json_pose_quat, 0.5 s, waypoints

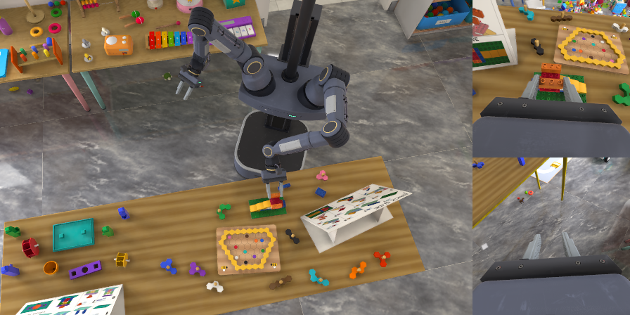R 216 -505 945, 66 -30 -68, -42 -91 0, 42. L 583 68 868, 70 30 -64, 40 -92 0, 47. Base. Camera 1195 -6 2579, -40 -8 -91, -25 97 2
{"right": {"position": [0.216, -0.505, 0.945], "rotation": [0.084, 0.896, -0.197, 0.389], "gripper": 0.042}, "left": {"position": [0.583, 0.068, 0.868], "rotation": [0.084, -0.887, -0.185, -0.414], "gripper": 0.047}, "base": [0.000, 0.000, 0.000]}

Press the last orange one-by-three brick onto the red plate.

{"right": {"rotation": [0.084, 0.896, -0.196, 0.389]}, "left": {"position": [0.583, 0.068, 0.852], "gripper": 0.037}}
